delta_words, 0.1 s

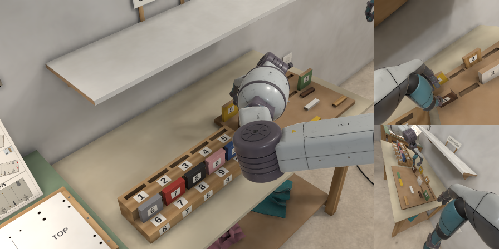R 740 743 1473, 0 100 0, -99 0 13, 119, tips 21 -14 152, 30 130 154, 6 130 155. L 165 940 1216, 0 100 0, 67 0 -74, 24, tips 21 -36 153, 30 -80 155, 6 -81 154. Base. Camera 1824, -4 64 77, 100 7 0

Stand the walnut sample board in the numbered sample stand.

R right 0t500500500i500500500 L down 8 open 1t500500500i500500500m500500500
